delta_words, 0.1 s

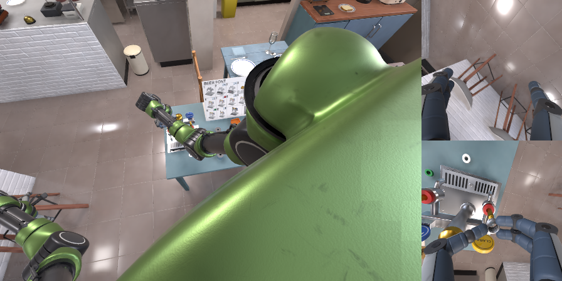R -265 805 517, -11 99 -5, -86 -12 -50, 11, tips 0 -14 129, 12 15 131, -12 14 130. L -780 772 48, -44 88 18, 64 45 -63, 126, tips 0 75 145, 12 -74 147, -12 -74 147. Base. Head -48 63. Camera 1816, 0 89 45, 100 0 0

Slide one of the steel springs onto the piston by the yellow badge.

R down 2 tipaway 0 close 11t500503498i500496498m500497499 L right 0 B500500500
